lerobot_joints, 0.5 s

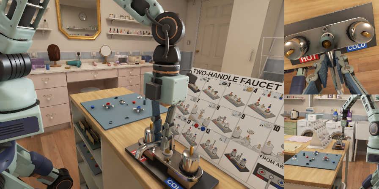R joints 48 31 -3 95 2 53 -59, 357 -405 108, 0 -1 -100, 11 -99 1, 17. Torso joints 324. Base. Camera 90 -685 362, 55 77 -31, 82 -57 3
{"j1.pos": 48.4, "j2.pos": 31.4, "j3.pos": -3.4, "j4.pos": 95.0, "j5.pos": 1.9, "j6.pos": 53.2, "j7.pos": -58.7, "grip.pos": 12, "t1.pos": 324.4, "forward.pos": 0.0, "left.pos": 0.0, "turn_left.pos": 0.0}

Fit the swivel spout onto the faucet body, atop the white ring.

{"j1.pos": 48.4, "j2.pos": 32.5, "j3.pos": -3.4, "j4.pos": 95.6, "j5.pos": 2.0, "j6.pos": 51.7, "j7.pos": -58.7, "grip.pos": 6, "t1.pos": 324.5, "forward.pos": 0.0, "left.pos": -0.1, "turn_left.pos": 0.0}
